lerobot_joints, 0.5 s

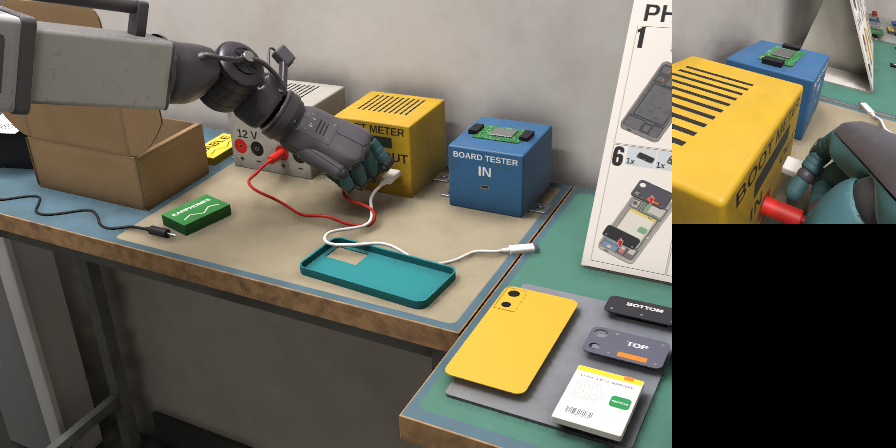R joints 20 71 141 -42 -39 105, 716 -310 27, 50 1 -87, 2 -100 0, 7, tips 17 29 104, 18 66 105, 6 36 85, -8 30 76, -18 32 69. Torso joints 715. Base. Camera -192 -838 505, 75 47 -46, 50 -86 -8
{"j1.pos": 20.0, "j2.pos": 71.0, "j3.pos": 140.7, "j4.pos": -42.2, "j5.pos": -38.7, "j6.pos": 105.5, "grip.pos": 7, "thumb_x.pos": 17.4, "thumb_y.pos": 29.4, "thumb_z.pos": 104.3, "index_x.pos": 17.7, "index_y.pos": 66.4, "index_z.pos": 104.9, "middle_x.pos": 6.1, "middle_y.pos": 35.7, "middle_z.pos": 85.1, "ring_x.pos": -8.5, "ring_y.pos": 30.2, "ring_z.pos": 76.2, "little_x.pos": -18.3, "little_y.pos": 32.0, "little_z.pos": 69.1, "t1.pos": 715.0, "forward.pos": 0.0, "left.pos": 0.0, "turn_left.pos": 0.0}

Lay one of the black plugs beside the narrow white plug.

{"j1.pos": 20.6, "j2.pos": 73.1, "j3.pos": 108.5, "j4.pos": -38.8, "j5.pos": -38.7, "j6.pos": 98.4, "grip.pos": 6, "thumb_x.pos": 17.0, "thumb_y.pos": 30.4, "thumb_z.pos": 104.2, "index_x.pos": 17.8, "index_y.pos": 65.4, "index_z.pos": 104.8, "middle_x.pos": 6.2, "middle_y.pos": 35.8, "middle_z.pos": 86.0, "ring_x.pos": -8.5, "ring_y.pos": 30.9, "ring_z.pos": 77.6, "little_x.pos": -17.5, "little_y.pos": 32.4, "little_z.pos": 71.4, "t1.pos": 715.0, "forward.pos": 0.1, "left.pos": -0.1, "turn_left.pos": 0.0}
